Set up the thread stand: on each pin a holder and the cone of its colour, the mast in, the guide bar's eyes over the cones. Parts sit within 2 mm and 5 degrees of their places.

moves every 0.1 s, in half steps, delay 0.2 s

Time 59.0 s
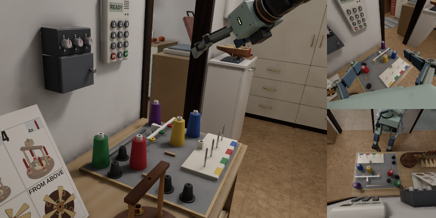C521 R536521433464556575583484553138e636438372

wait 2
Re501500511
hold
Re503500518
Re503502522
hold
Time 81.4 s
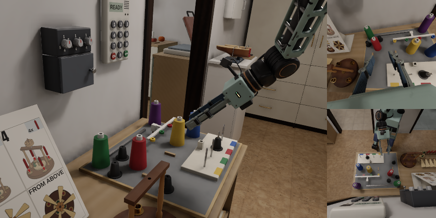C521 R525576431432570520527499596056e578455367

R447554448502502510500
R467554433502502510500
R490554426502502510500
R505552433502502510500
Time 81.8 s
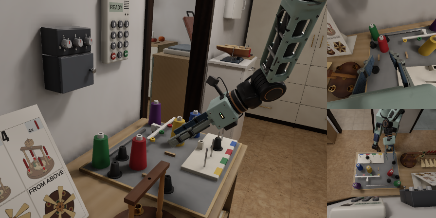C521 R515585421428566521528499596056e567464360

R511546445e473562445
R509538463500500503500e479550463
R505528481
R501516496
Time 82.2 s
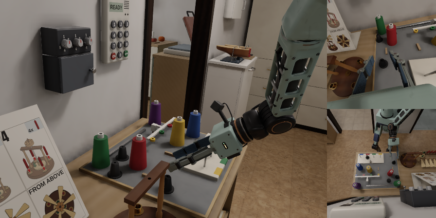C521 R516596408425562523529499596056e560478347

hold
hold
hold
hold
R493516502
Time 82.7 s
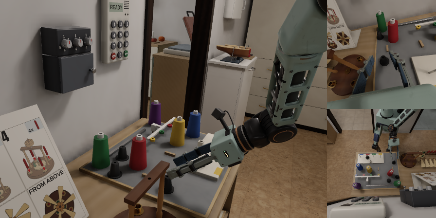C521 R516599406425562523529500596056e557483344

R486534504
R481550508
R478556508
R481548505
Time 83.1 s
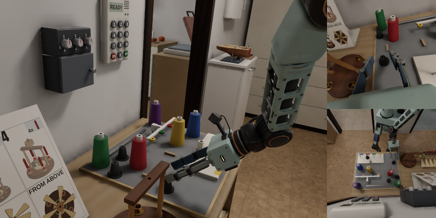C521 R514604407425562523529500596056e555486344

R488532503
R495516503
hold
R498502499
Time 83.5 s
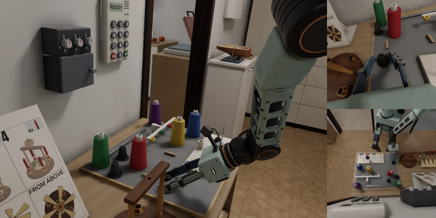C521 R511613408425562523529500596056e550498345

hold
hold
hold
R500500500502500501462
hold
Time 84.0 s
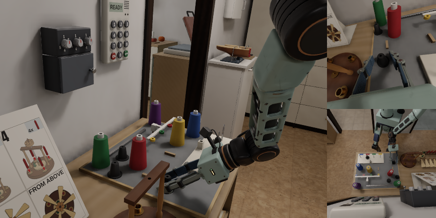C521 R511614408425562523529500596056e550498345

R500500500500500500500
hold
hold
hold
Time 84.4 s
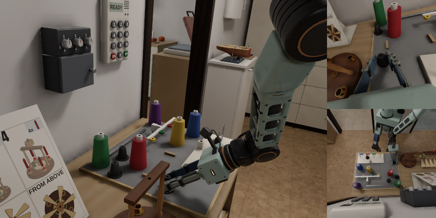C521 R511614408425561523529499596029e550498345

hold
hold
hold
hold
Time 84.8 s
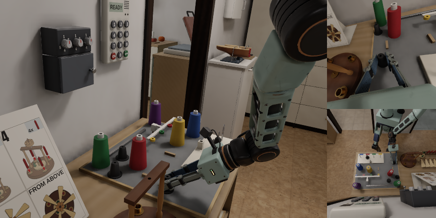C521 R511614408425561523529499596028e550498345

R503484505
R507468513
R517456537
R525454561500504500500
R532456582500508500500
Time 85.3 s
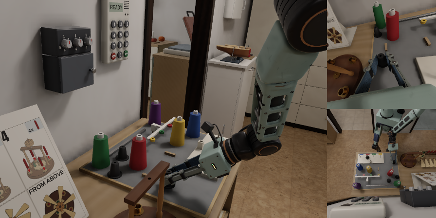C521 R512608412425561524529499596028e551493348

R535460587500512500500
R537460591500514500500
R542464592500514500500
R544468589500514500500
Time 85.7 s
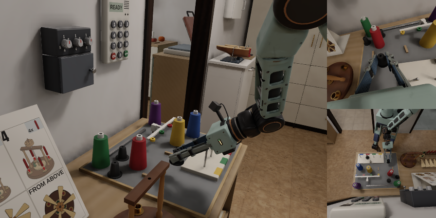C521 R519600428426561528535499594028e551488357

R547470589500516500500
R552472585502516501500
R558474585502516501500
R563478581500516500500
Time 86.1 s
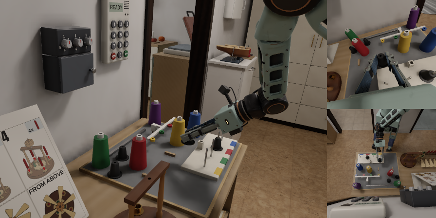C521 R530592450430561537547500588028e552483373

R568482578500514500500
R574486574500514500500
R576488571500516500500
R577490570501516498500
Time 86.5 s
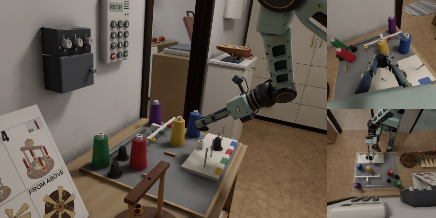C521 R543588465434561544555500584028e554482383

R577494567501514498500
R571500559500508500500
R558506549500504500500
R533516529
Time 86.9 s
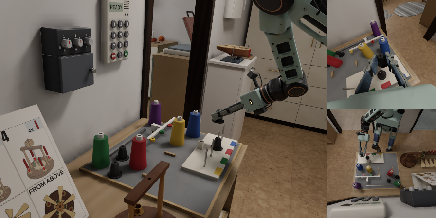C521 R559586480439561550563499577028e557483397

R513522513500502500500
R503516502
hold
hold
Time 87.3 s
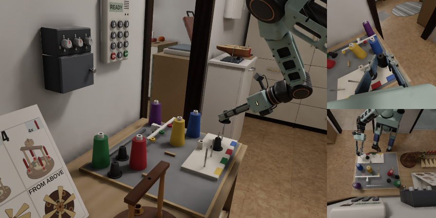C521 R565590486440561551564500577028e559488408

hold
hold
R499508502
R499516502
R499524502
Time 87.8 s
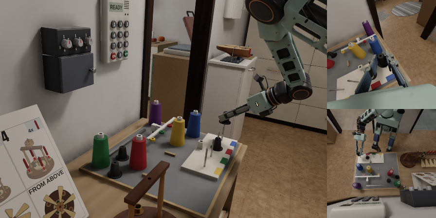C521 R565590486440561551564500576028e558488408

R500530500
R500538500
R500548500
R500550500
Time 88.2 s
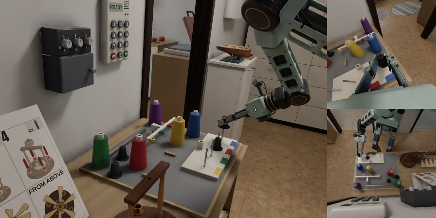C521 R565596486440561551565500576028e557492410

R500548500
R498540499
R500530500
R500518500
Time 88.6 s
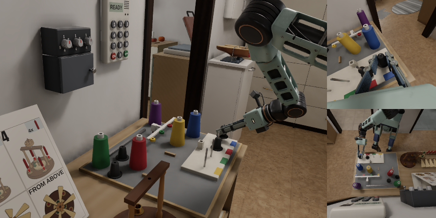C521 R565607486440561551564500576028e556503415

R500512500
hold
hold
R500502500500500500516
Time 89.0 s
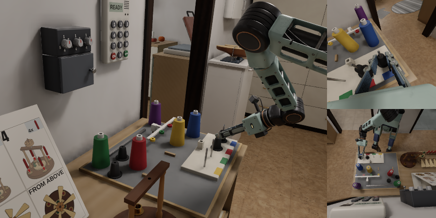C521 R565610486440561551564500576028e556506416

hold
hold
hold
hold
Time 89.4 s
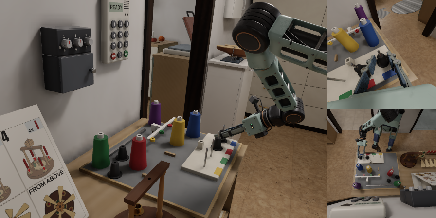C521 R565610486440561551564500577045e556506416

hold
R498484499500500500521
R496464499
R486442499500506500500
R476428498502514501500
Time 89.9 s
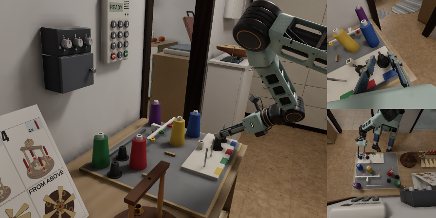C521 R565607486440561551564500576044e556503415

R458422498505522504500
R446428498506528505500
R440454498505524504500
R443480501503518502500
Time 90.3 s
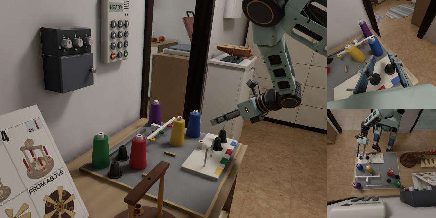C521 R556591486447558561575499566054e555486398

R457500509502512501500
R473508512
R488508508
R495502503
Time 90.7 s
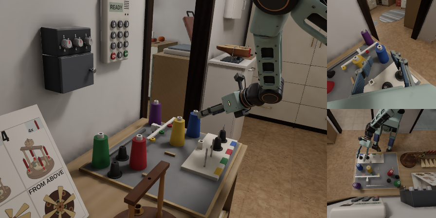C521 R548589486452557567581500558065e554483389

hold
hold
hold
R492510514
R480522528
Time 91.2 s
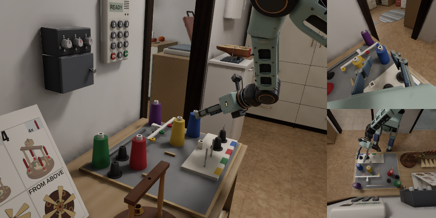C521 R546590487452557567581500559065e554484389

R470534540
R467538545501498498500
R472534539
R482522526
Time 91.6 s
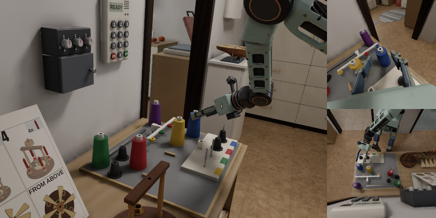C521 R541595494452557567581499559065e551492394

R490510512
R496504505
hold
R500500500
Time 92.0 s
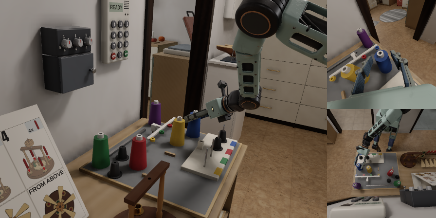C521 R538599499452557567580499559065e550496396

hold
hold
R500500500500500500470
hold
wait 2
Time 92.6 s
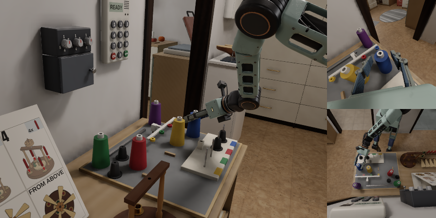C521 R538599499452557567580499559060e550496396

hold
hold
hold
hold
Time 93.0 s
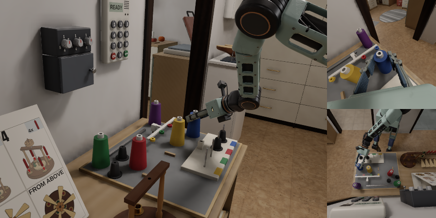C521 R538599499452557567580499559044e550496396

hold
hold
R500486500
R504468498
R515444494
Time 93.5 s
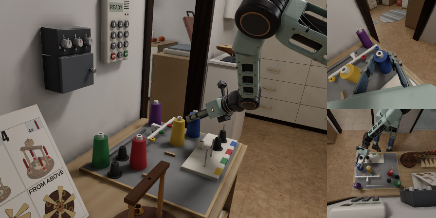C521 R538599499452557567580498559044e550496396

R526428487
R535418485500498500500
R543416481502494501500
R551422474
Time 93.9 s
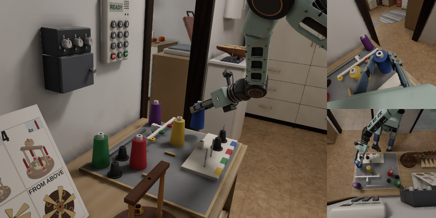C521 R543584496452557566580498560044e556481393

R558432472500494500500
R562456470500494500500
R566482468
R558506472502498501500
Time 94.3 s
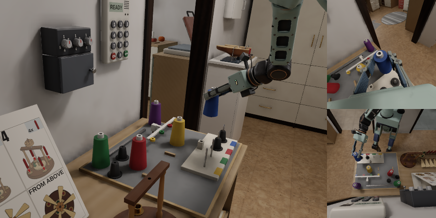C521 R555570491449557564577499563044e567467390

R546520478500498500500
R527528488
R511528496
R503518500
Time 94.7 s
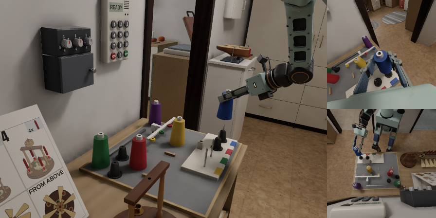C521 R565572486448556564577499564044e568467393

hold
hold
hold
hold
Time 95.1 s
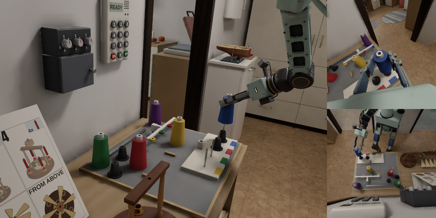C521 R566576486448557564577499564044e566470396

hold
R500504500499500502500
R499510502
R499520502499500502500
R500530500
R500538500
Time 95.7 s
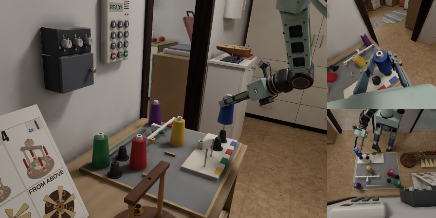C521 R565577486447557563577500564044e565472398

R500546500
R500548500
R500548500
R500540500
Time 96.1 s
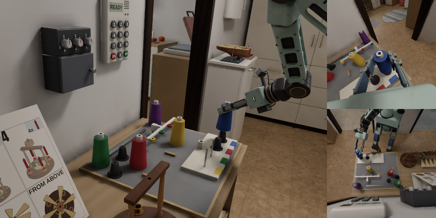C521 R565586486447557563577500564044e560481403

R501530498
R501520498
R500510500
R500504500
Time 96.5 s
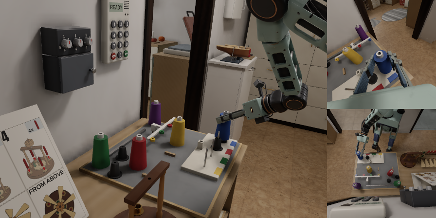C521 R565594486447557563577500564044e557488406

hold
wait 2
R503500500
hold
hold
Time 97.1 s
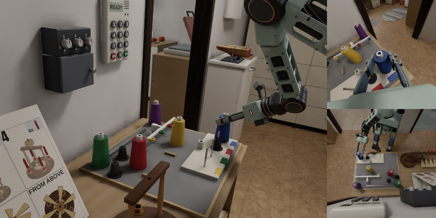C521 R565595486447557563577500564044e557489407

hold
R500500500500500500516
hold
hold
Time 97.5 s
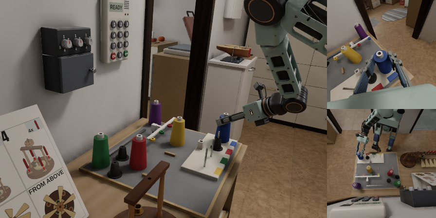C521 R565595486447557563577500564044e557489407

hold
hold
hold
R498482499500500500506
R494460495
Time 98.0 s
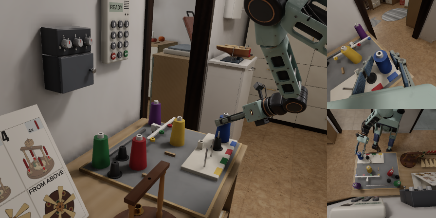C521 R565595486447557563577500564060e557489407

R481440482500498500500
R465430467500494500500
R448434450500490500500
R435446440500486500500
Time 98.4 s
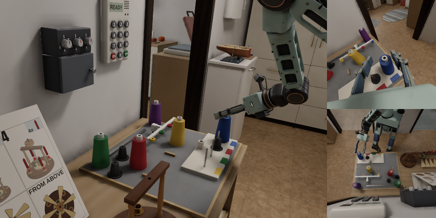C521 R562585483446557562576500565066e560481402

R426462433500482500500
R421472429500480500500
R419484428500482500500
R418494427500482500500
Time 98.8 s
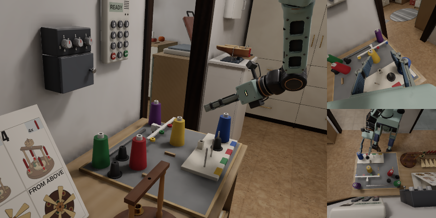C521 R548575470440557556568500573066e566466385

R418504424500480500500
R421512426502480501500
R421524429502482501500
R423532430500482500500
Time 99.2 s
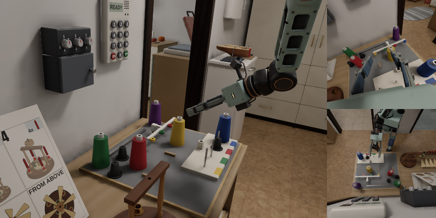C521 R531574453433557547557500582066e568463372

R424538432500480500500
R426540433500482500500
R429540441500486500500
R435538450500490500500
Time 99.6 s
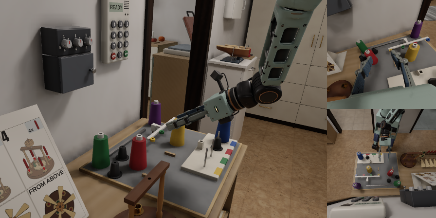C521 R512582436426557537544499590066e562470361

R451530471
R467520487
R485510496
hold
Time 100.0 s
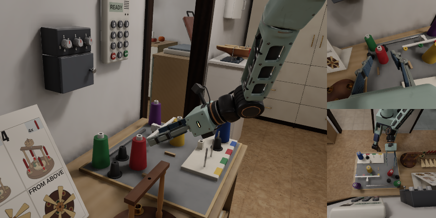C521 R502588429425557534540499591066e558476356

hold
hold
hold
R487510507
R469524513
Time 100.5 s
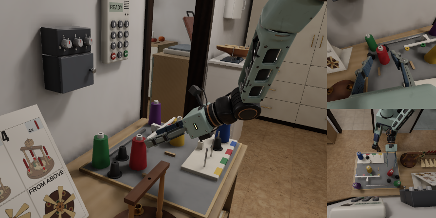C521 R501589429425557534540499591066e557477356

R454536522498500499500
R447538524
R458532520
R472522513
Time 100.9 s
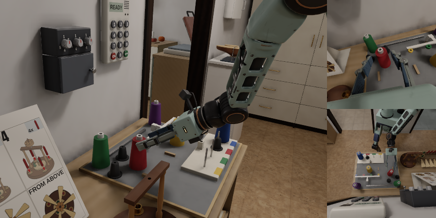C521 R493595432425557533540499591066e554482358

R485512506
hold
hold
R500500500
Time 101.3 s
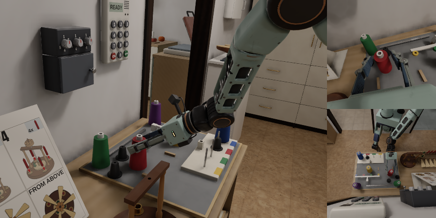C521 R488599435425557533540500591066e550488361

hold
hold
R500500500500500500469
hold
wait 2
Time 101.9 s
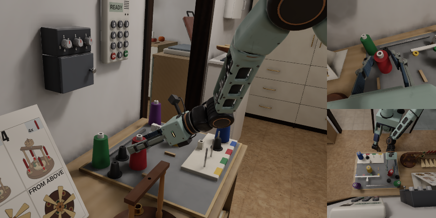C521 R487599435425557533540500591059e550489361

hold
hold
hold
hold
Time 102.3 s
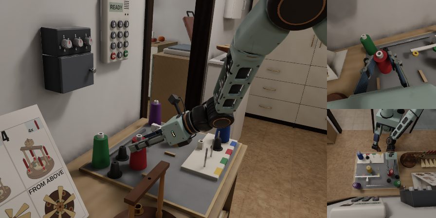C521 R487599435425557534541499591044e550489361

R506484502
R515464507
R539448518
R565444531
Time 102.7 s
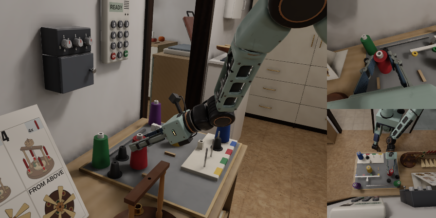C521 R488597435425557533540499591044e551488361

R580446541499502502500
R587450544
R592454545500504500500
R593458547
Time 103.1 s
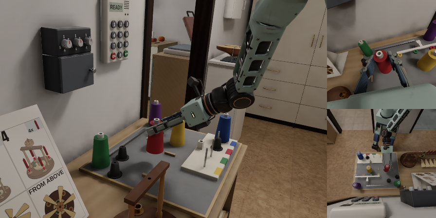C521 R503585442425557534541500591044e557476365

R595462548500504500500
R598468547500504500500
R596474546502504501500
R597478549502504501500
